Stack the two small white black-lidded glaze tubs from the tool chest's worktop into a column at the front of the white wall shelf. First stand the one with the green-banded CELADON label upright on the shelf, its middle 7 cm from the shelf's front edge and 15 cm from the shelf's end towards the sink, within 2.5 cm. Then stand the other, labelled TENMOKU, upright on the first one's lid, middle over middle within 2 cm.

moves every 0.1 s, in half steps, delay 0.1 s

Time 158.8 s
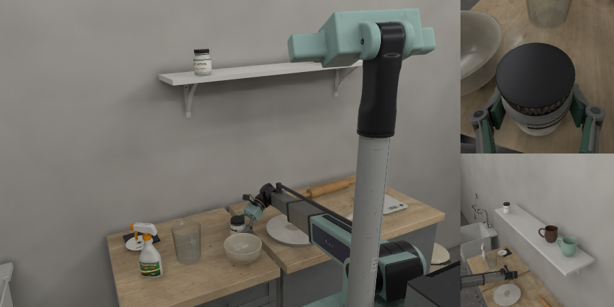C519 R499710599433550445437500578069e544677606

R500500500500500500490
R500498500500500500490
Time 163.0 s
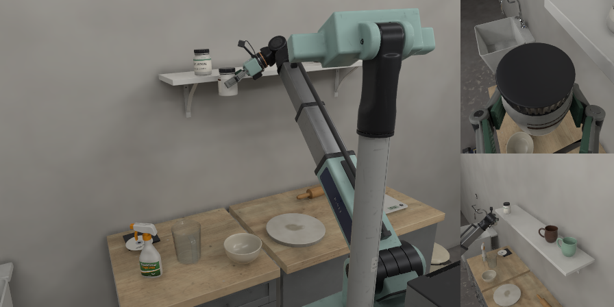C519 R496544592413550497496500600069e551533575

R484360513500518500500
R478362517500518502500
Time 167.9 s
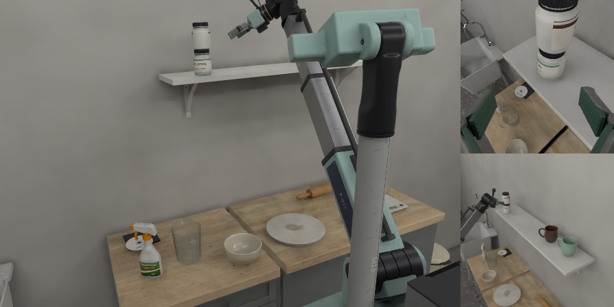C519 R503505607416550523526500596096e555495577

hold
hold
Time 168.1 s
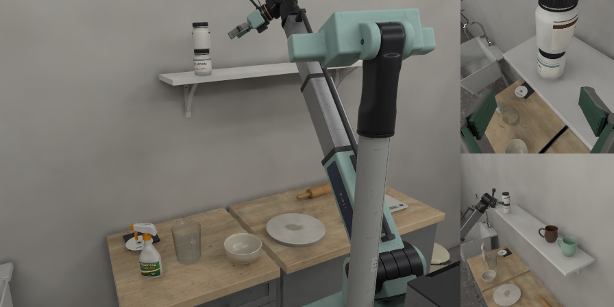C519 R503505607416550523526500596096e555495577

done
